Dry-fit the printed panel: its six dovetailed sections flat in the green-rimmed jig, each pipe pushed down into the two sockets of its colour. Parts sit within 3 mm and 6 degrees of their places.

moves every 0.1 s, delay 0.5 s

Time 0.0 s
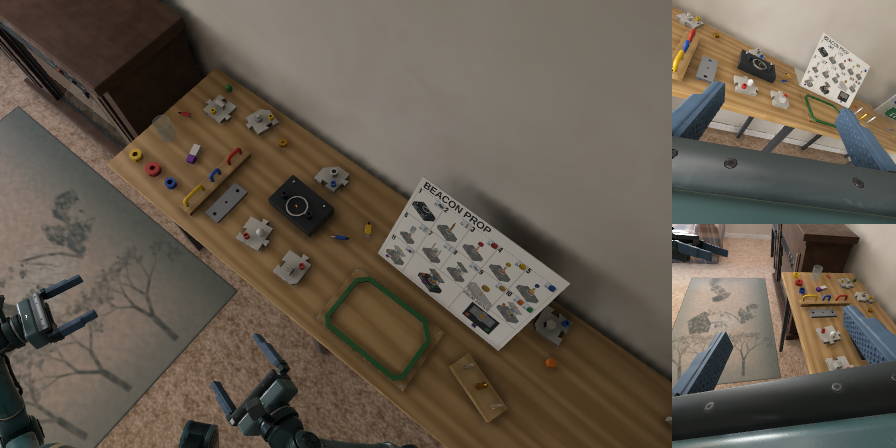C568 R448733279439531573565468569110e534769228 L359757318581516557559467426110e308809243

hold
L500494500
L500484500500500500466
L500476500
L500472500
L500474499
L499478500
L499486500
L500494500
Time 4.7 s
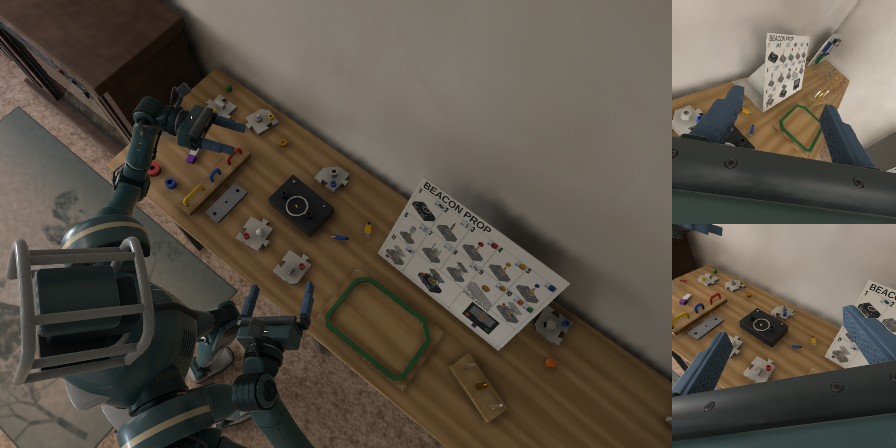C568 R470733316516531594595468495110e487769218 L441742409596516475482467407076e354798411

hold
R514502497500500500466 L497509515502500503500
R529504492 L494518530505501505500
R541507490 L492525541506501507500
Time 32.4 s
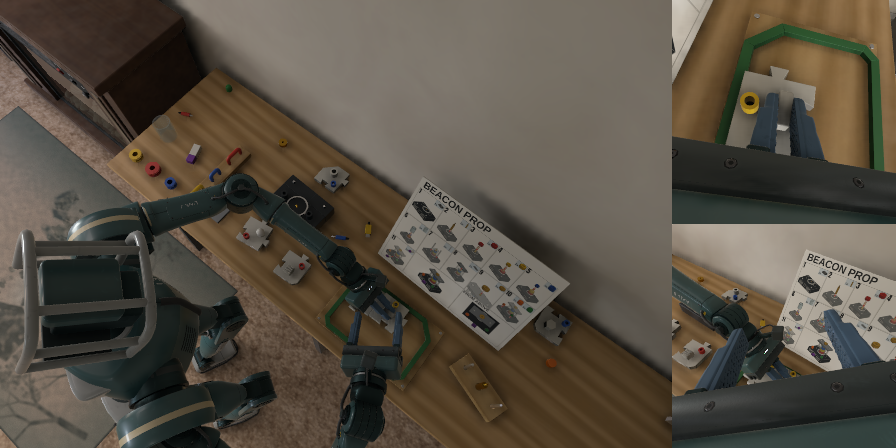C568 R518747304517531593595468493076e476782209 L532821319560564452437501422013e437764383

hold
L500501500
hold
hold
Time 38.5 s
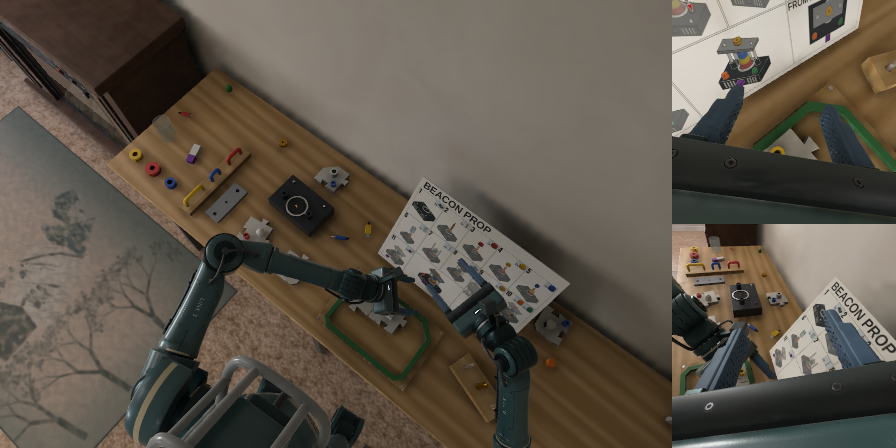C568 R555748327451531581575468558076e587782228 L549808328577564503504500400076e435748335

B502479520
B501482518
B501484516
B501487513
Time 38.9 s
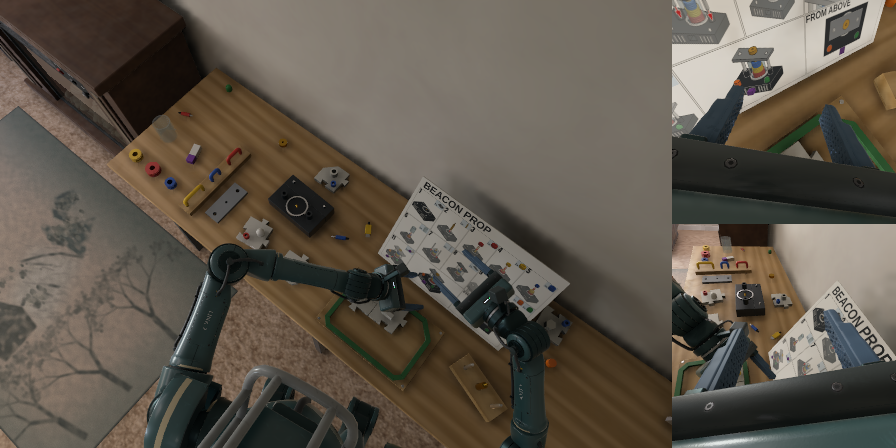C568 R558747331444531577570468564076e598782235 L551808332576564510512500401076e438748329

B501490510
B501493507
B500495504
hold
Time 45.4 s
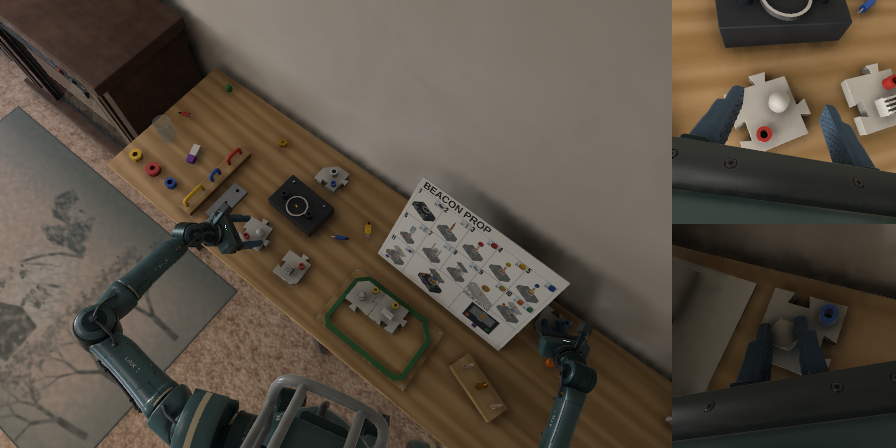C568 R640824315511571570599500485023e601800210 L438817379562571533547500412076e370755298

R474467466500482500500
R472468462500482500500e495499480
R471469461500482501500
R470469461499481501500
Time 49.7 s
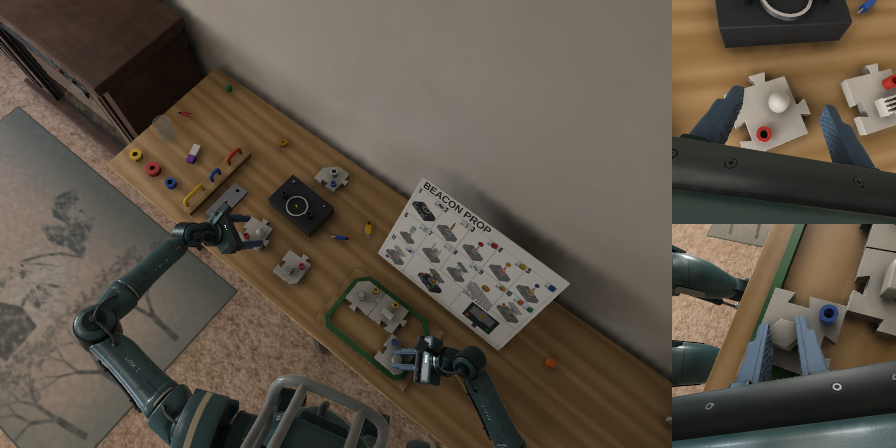C568 R533819290430571512516499599023e601801217 L438817379562571534547500412076e370755298

R500504500
hold
R500500500
hold
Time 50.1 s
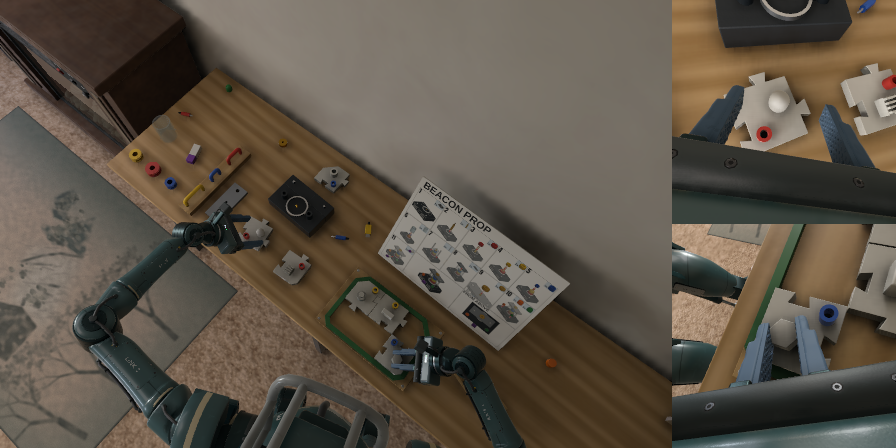C568 R533821290430571511515499599023e600801216 L438817379562571534547500412076e370755298

hold
hold
hold
hold
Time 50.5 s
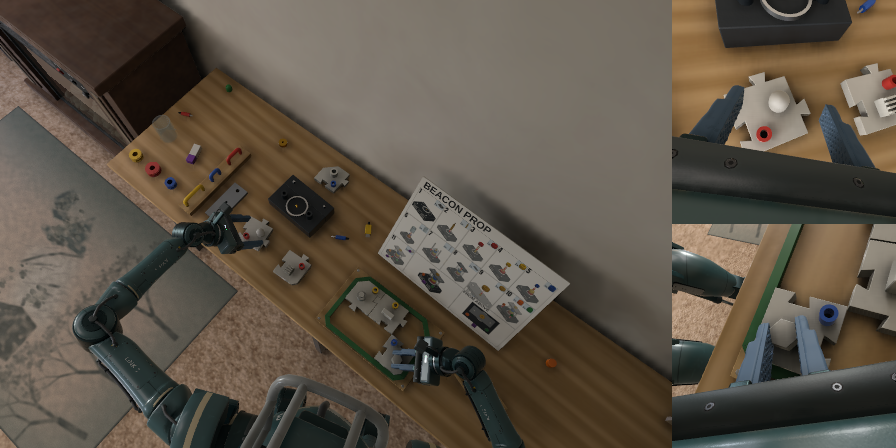C568 R533822290430571511515499599023e600801216 L438818379562571533547500412076e370755298

R500500500500500500510
hold
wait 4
R503489499
R507477499500500500540
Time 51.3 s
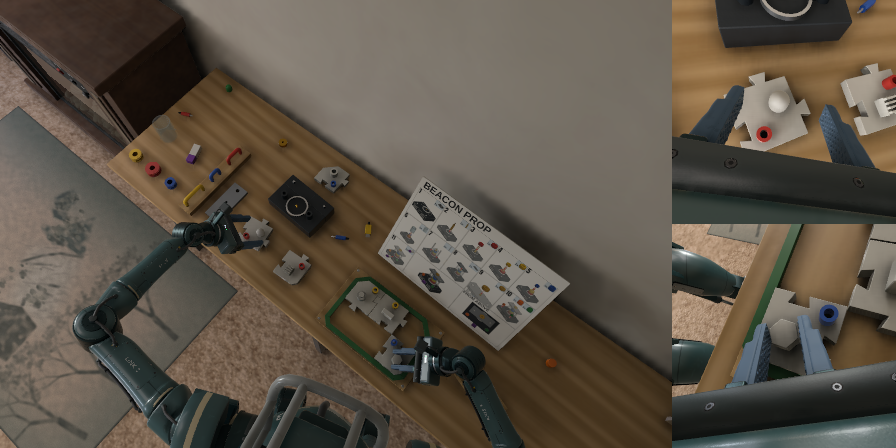C568 R533822290430571511515499599033e600801216 L438817379562571534547500412076e370755298

R512469499500500500540
R517466500500500500539
R527464501
R536465502
R543468503
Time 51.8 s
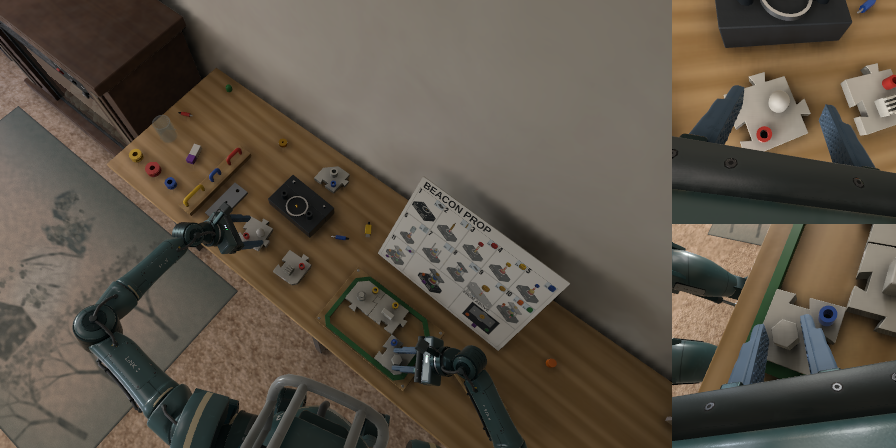C568 R535818289430571511515499599037e602799217 L438817379562571534547500412076e370755298

R547472503
R546478503
R543483503
R533489503e503494501
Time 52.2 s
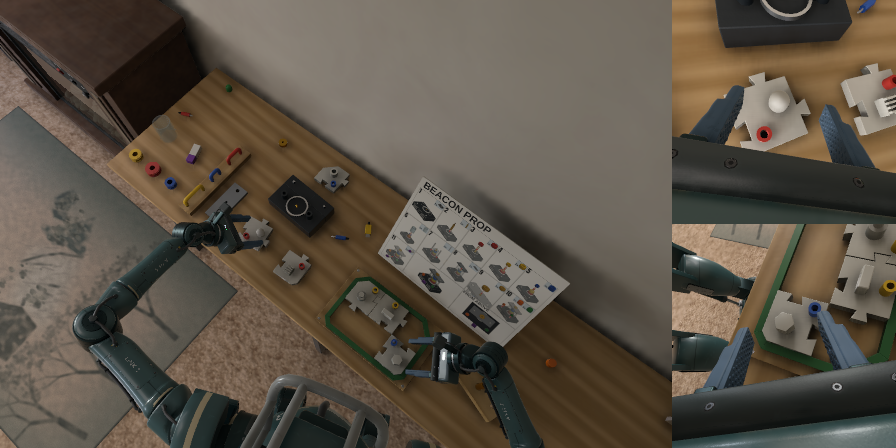C568 R545803290431571511515499599073e607791217 L438817379562571534547500412076e370755298

R523494502
R512497501
hold
hold
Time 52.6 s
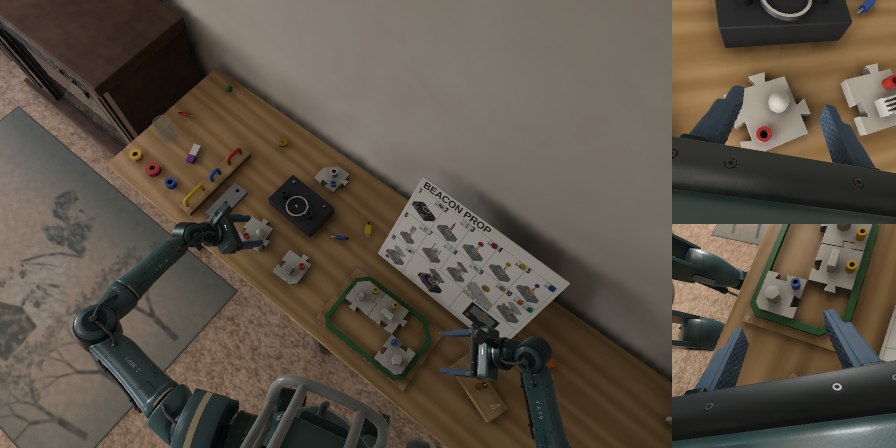C568 R564793291430571511515499599076e611783216 L438817379562571534547500412076e370755298

hold
hold
L502503502500499500460
L504506504
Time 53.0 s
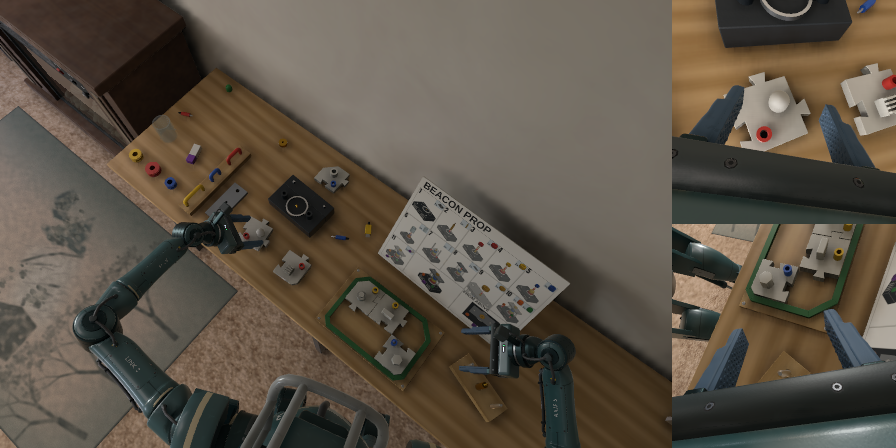C568 R571791291430571511515499599076e611782216 L438817379562571534547500412076e370755298

L506508504500499500500
L506507504500498500500
L504508504
L504510504
L505512503
L504511502
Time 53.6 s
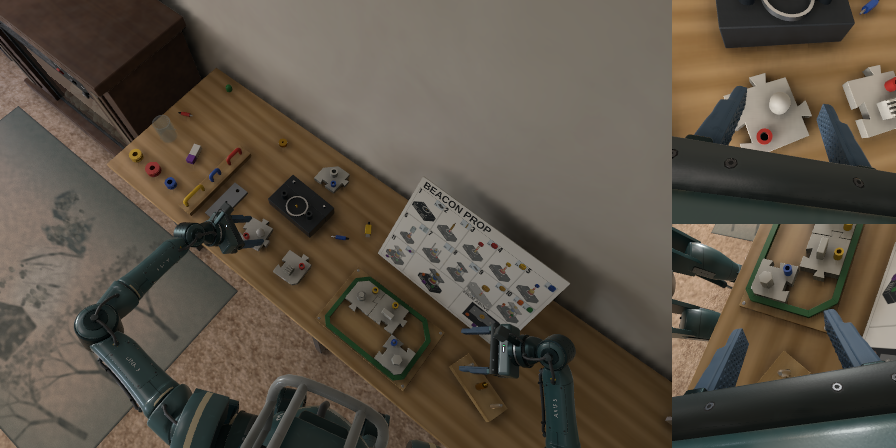C568 R571791291430571511515499599076e612782216 L439819380562571534548500412062e371755299

L502507501
hold
L500500500
L500500500500500500464
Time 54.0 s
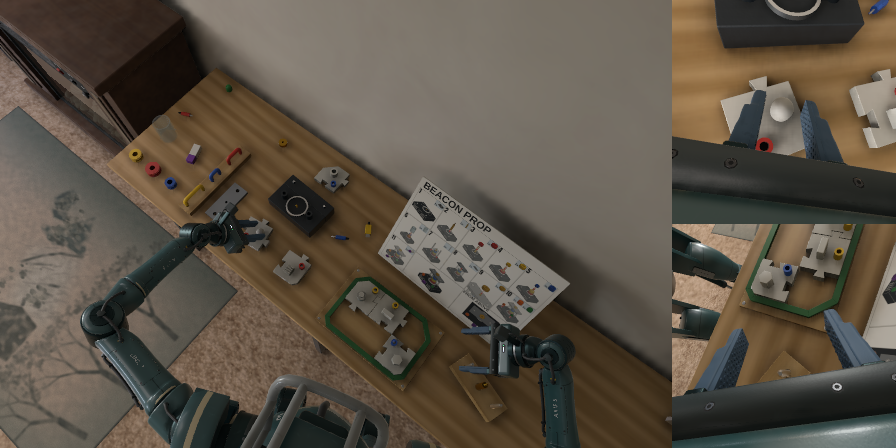C568 R571791292430571511515499599076e611782216 L441823382561571535549500413036e373757301

hold
hold
hold
hold
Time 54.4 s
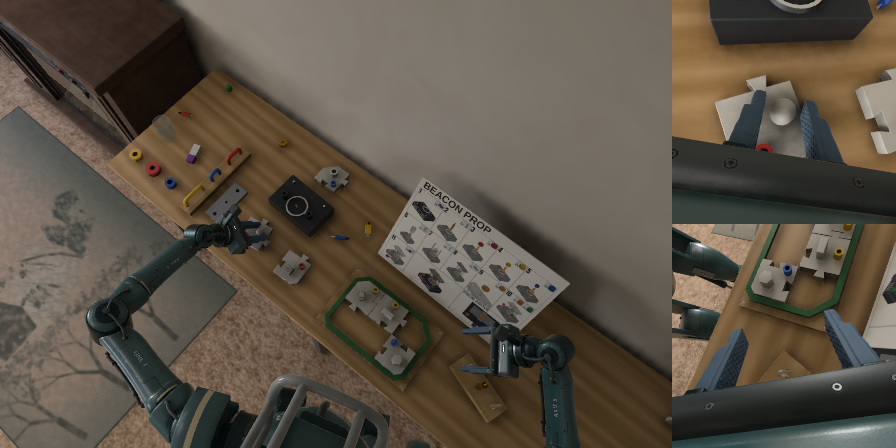C568 R571792291430571511515499599076e611782216 L442826382561571535549500413036e374758302

hold
hold
hold
L500488500
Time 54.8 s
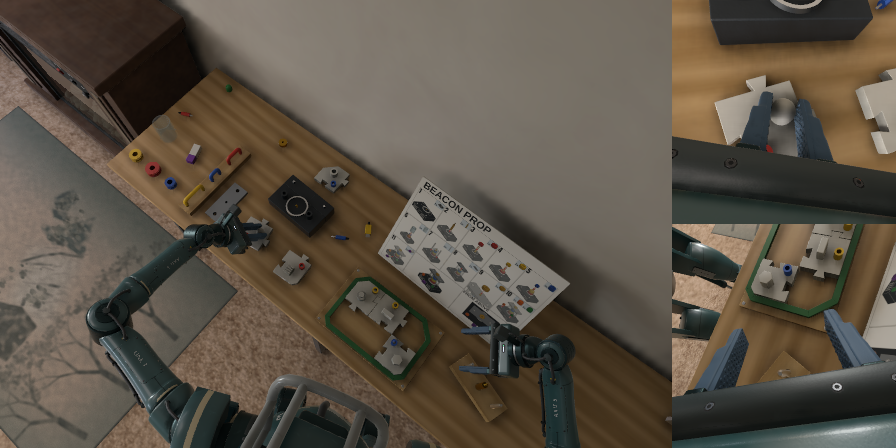C568 R571792291430571511515499599076e611782216 L442826382561571535549500413023e374758302

L501476498
L510472490
L522476480500501500500
L532482471500502500500
L538488465500503500500e500485499
L541492462
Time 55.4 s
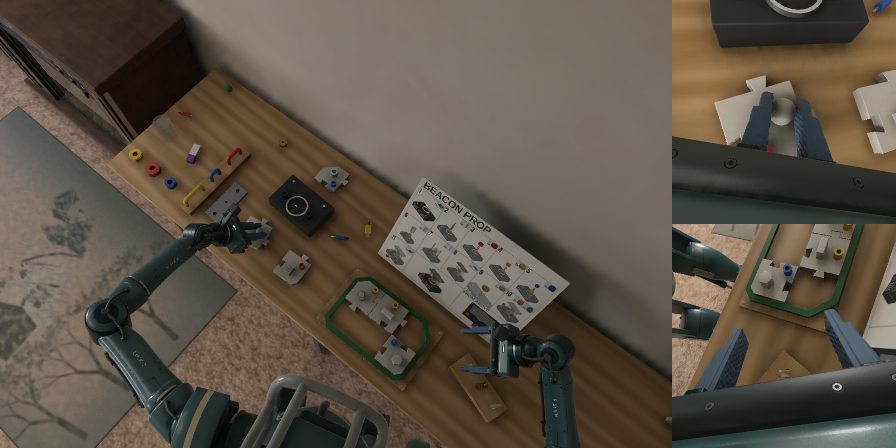C568 R571792292430571511515499599076e611782216 L442821382561571535549500413023e373756301

L542492462500502500500
L541493462499502500500
L541493462499502500500
L541494463500502500500
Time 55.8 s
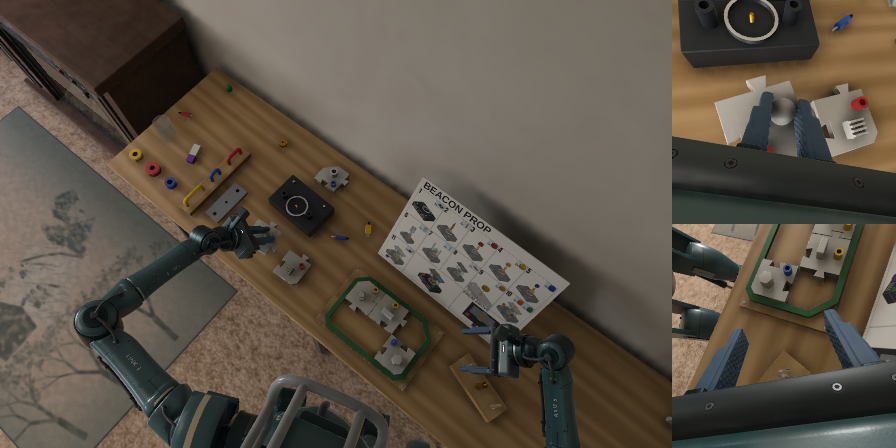C568 R571792292430571511515499599076e612782216 L454813371562571534547501412023e371750299

L541495463
L542497462500502499500
L542498462500502499500
L541499463500502500500e528508521
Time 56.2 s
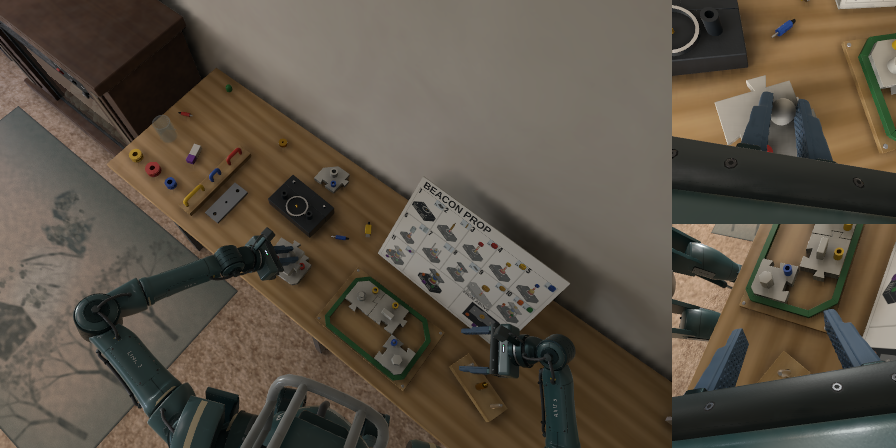C568 R571792292430571511515499599076e612783217 L472809355563571531544500410023e375745303

L542500463500502500500e535507523
L542501462500502499500e538511522
L542502462500502499500e543513521
L542503462500502500500e547516520
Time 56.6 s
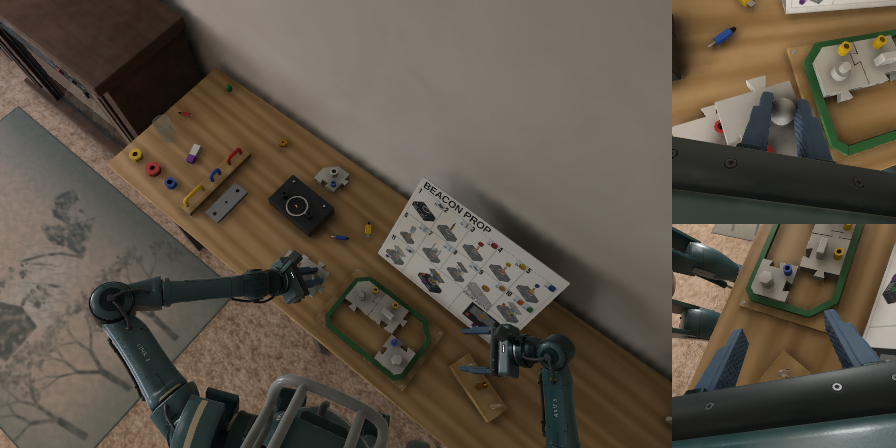C568 R571792291430571511515499599076e612783217 L489808338565570529541500409023e383746310

L542503463500502500500e551514516
L540505463500502499500e553515512
L535507468500502499500e548516507
L523513479e532516503
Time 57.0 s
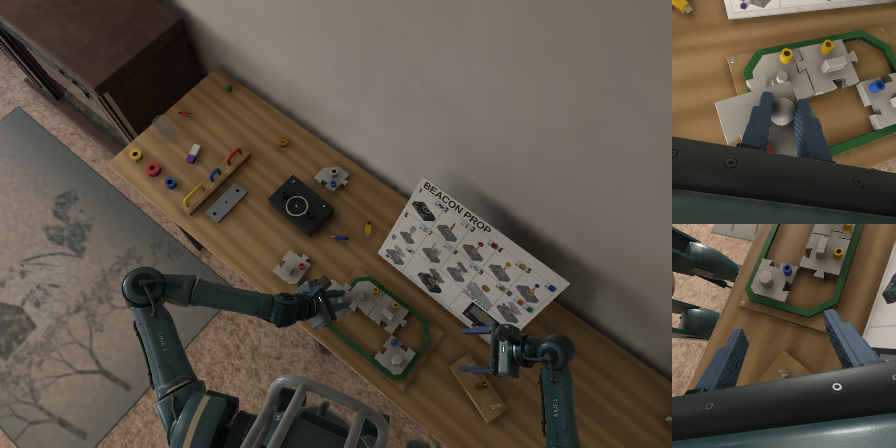C568 R571792291430571511515500599076e611783216 L507808322566570527538500408023e399750319

L510518491500501500500
L502512499
L499504500
hold
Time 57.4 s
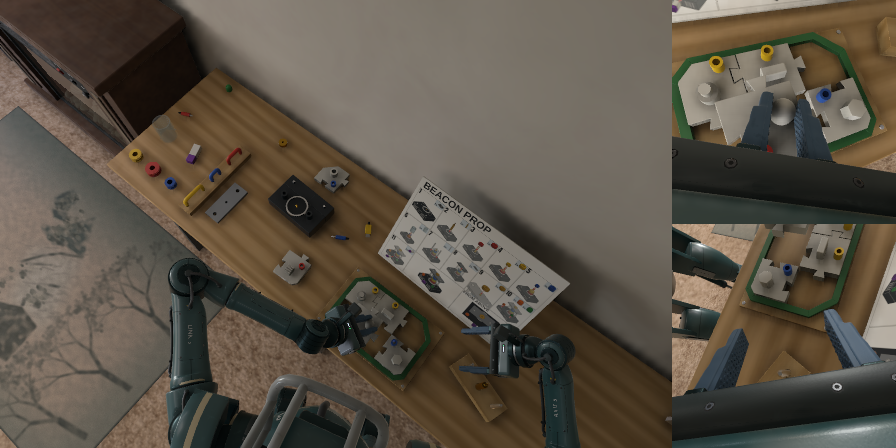C568 R571792291431571511515499599076e612782216 L523810307567570525536500407023e420756325

hold
L500504499
L501507498
L501508498
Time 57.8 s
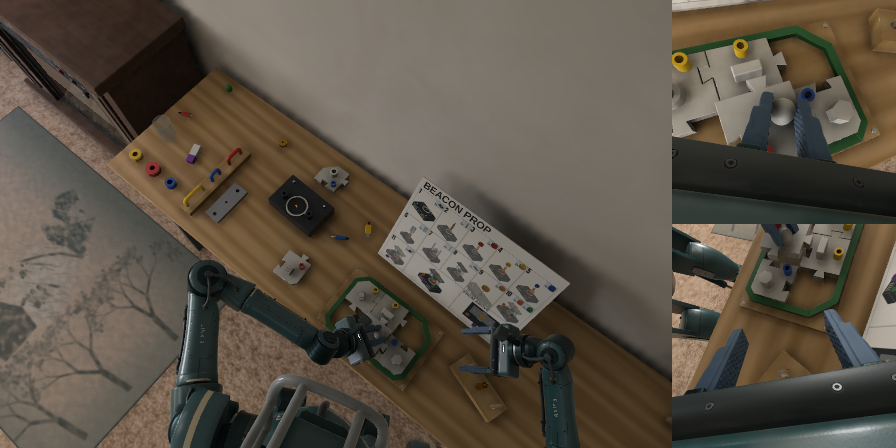C568 R571791292430571511515499599076e611782216 L526815305567570525535500406023e424760325

L501507499501500501500
hold
hold
L500500500
hold
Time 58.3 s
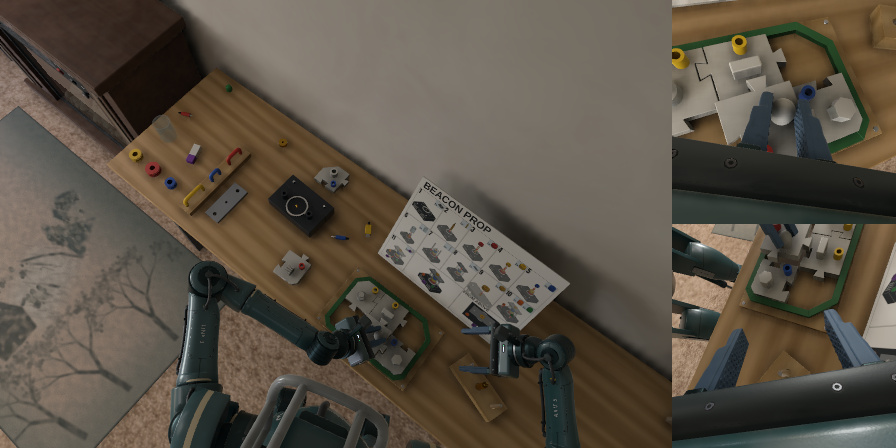C568 R571792292430571511515499599076e611782216 L526817304567570525535499406023e424762324

hold
L500500500
L500501500
L500503500
L500504500
L500503500
L500503500
L500503500
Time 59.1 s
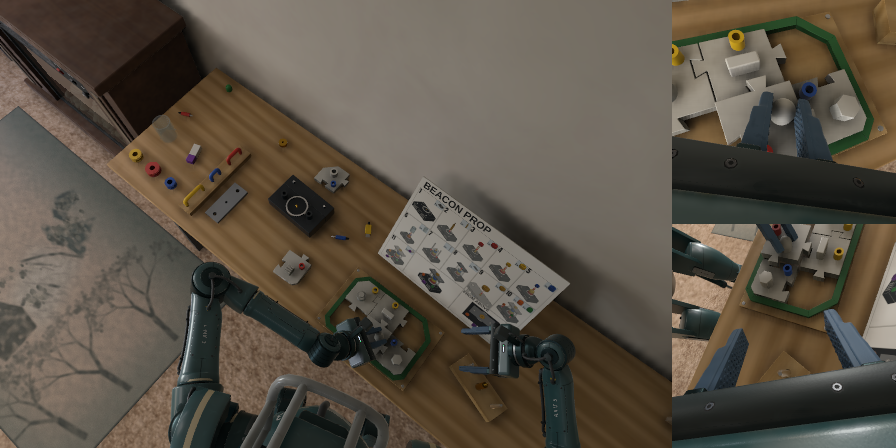C568 R571792292430571511515499599076e611782216 L526819304567570525535501406023e425763324

L500503500
L500504500
L500505500
L500505500
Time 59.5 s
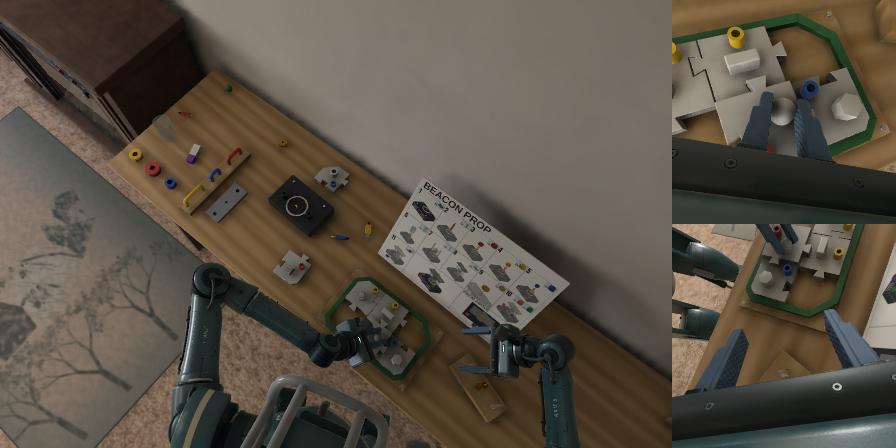C568 R571792292430571511515499599076e611782216 L526820304567570525535501406023e425764324

L500504500
hold
L500500500
hold
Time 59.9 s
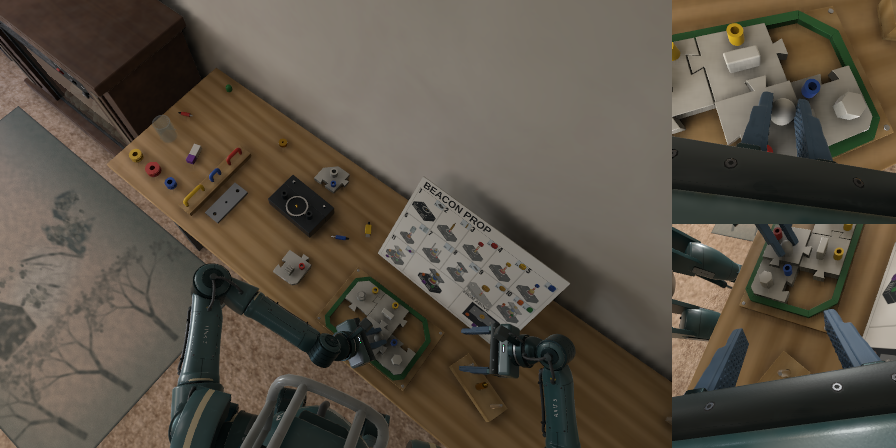C568 R571792291430571511515499599076e611782216 L526822304567570525535501406023e425766324

hold
hold
hold
hold
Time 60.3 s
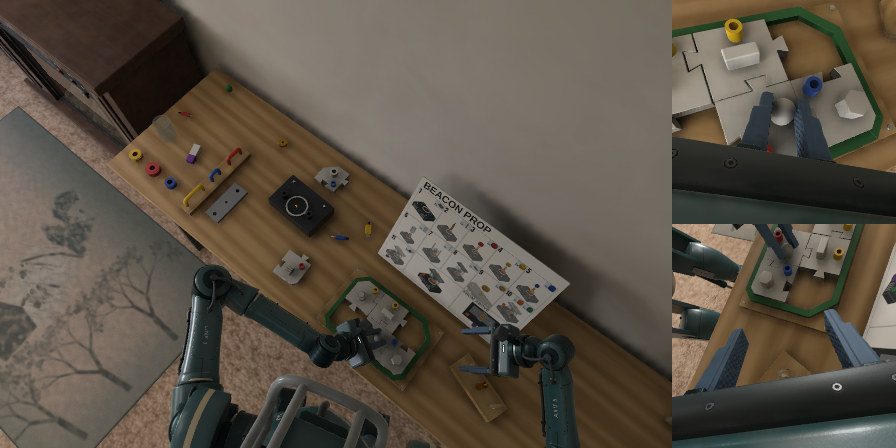C568 R571792291430571511515499599076e611782216 L526823304567570525535500406023e425766324

L500500500500500500511
hold
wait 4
L496488499
L492477498500500500540
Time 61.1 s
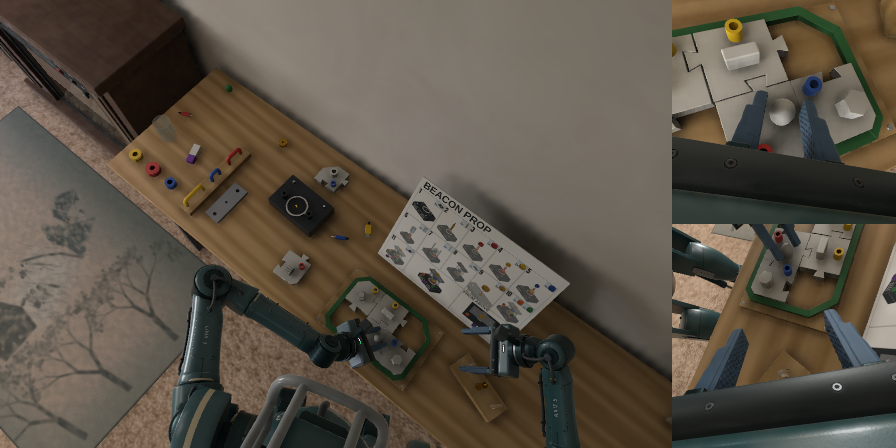C568 R571792291430571511515499599076e611782216 L526823304567570525535500406034e425766324

L484471502500497499540
L477474508500494499540e476481500
L465480520500491499540e463483495
L457488528500490499540e451490489
L452494533500489498536e444493483
L451496534501489498500
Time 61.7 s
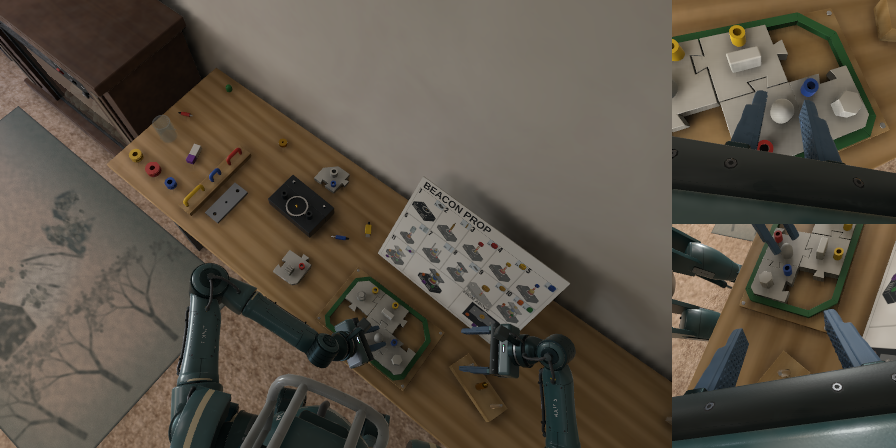C568 R571791291430571511515499599076e611782216 L524817304567570525535500406034e421762324

L451498534501489499500
L452499533501489499500e452497471
L452501534501489499500e456495469
L452502534501489499500e459497467
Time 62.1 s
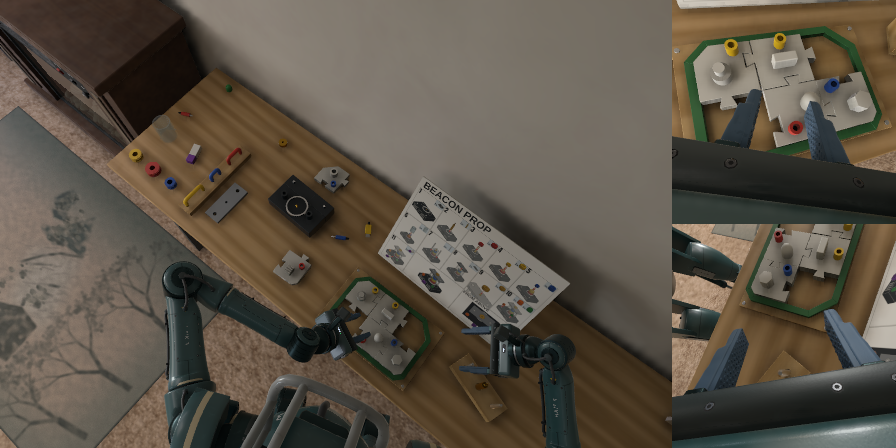C568 R571792292430571511515499599076e611782216 L509809313564569534547500412053e402757320

L451504534501489499500e464498466
L452505533501489499500e469500467
L453507533501489499500e475501470
L459512531501490499500e483501478
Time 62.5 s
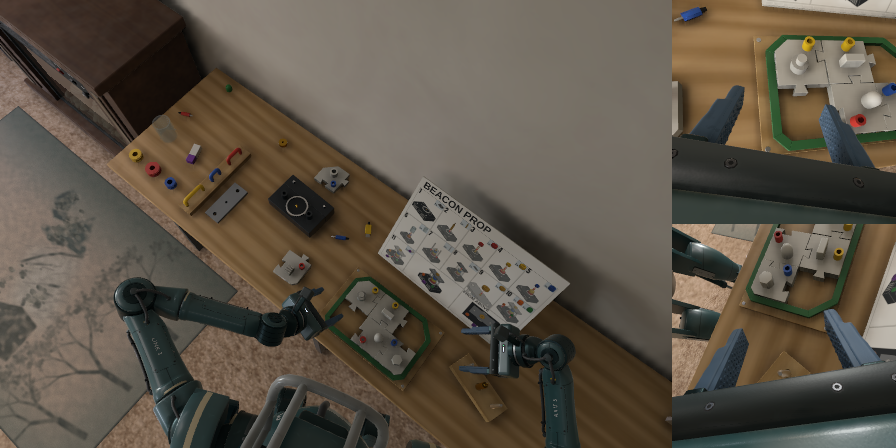C568 R571791292430571511515499599076e611782216 L488808327559567545561500421076e380755308

L477517522501493499500
L494518513501496500500
L502514505500498500500
hold
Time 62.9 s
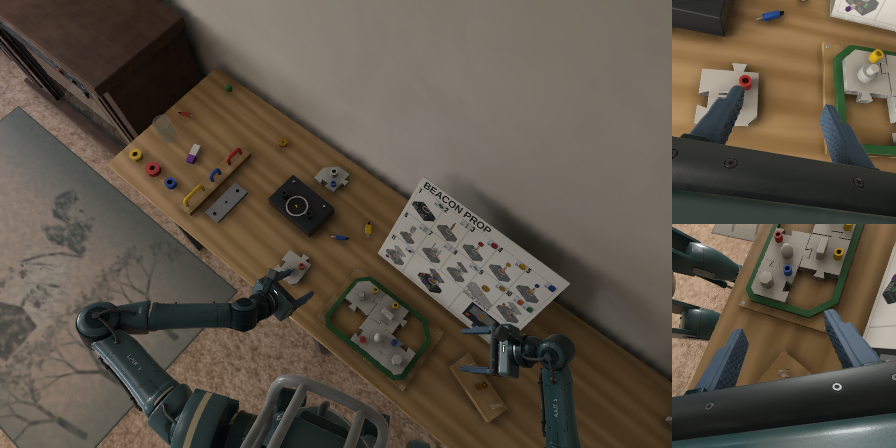C568 R571791291430571511515499599076e611782216 L468810342552565555573500431076e367755294

hold
hold
hold
L503502502500499500460
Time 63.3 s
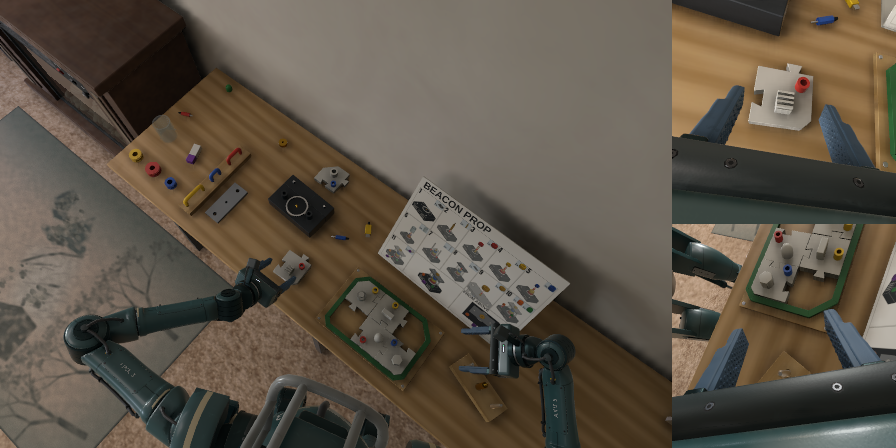C568 R571792292430571511515499599076e611782216 L460817349548565560578500438076e366757293

L505504503500499500460
L506506504500498500460
L505507504501498500465
L505509504
